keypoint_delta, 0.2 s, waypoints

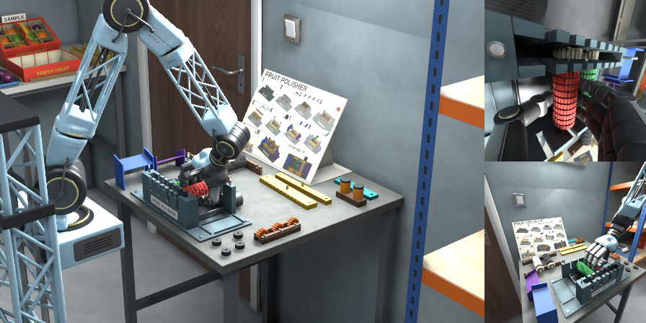R -135 1032 2157, -38 78 50, -47 -63 62, 39, tips 0 -32 176, 30 29 178, 0 30 178, -30 30 178. Base. Camera 1104, 0 40 92, 100 0 0

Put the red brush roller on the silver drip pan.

R500500500494492508507509491t500501500i500499500m500499500r500499500 B500500500
